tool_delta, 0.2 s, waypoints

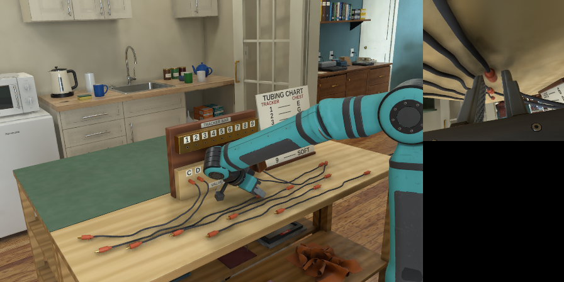R 137 549 1142, 60 67 44, -59 0 81, 22. Base. Camera 568, -1 30 95, 100 4 0

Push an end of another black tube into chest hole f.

R502500503500500500500 B500500500
